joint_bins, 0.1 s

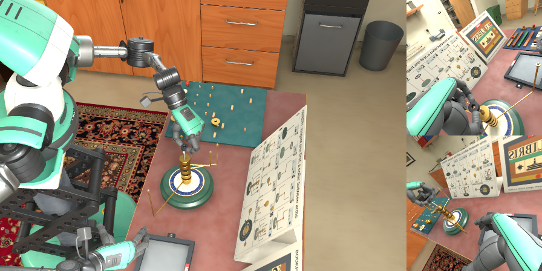R joints 107 134 -107 128 -45 59 -172, 296 -336 923, -8 88 -48, 96 -5 -27, 96, tips 15 -12 123, 21 106 124, 4 106 125, -13 107 122, -28 104 102. L joints 81 22 -63 106 65 -75 34, 472 -94 948, -14 -14 -98, -71 70 0, 8, tips 18 -30 106, 18 -63 108, 6 -44 67, -10 -41 60, -22 -40 54. Torso joints 189. Base. Camera 493 -870 1869, 3 67 -74, 100 -7 -2

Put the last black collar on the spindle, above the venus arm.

128 128 128 128 128 128 128 255 128 128 128 128 128 128 128 128 128 128 128 128 128 128 128 127 128 127 128 127 129 129 14 128 128 128 128 128 128 128 128 128 128 128 128 128 128 128 128 128 128 128
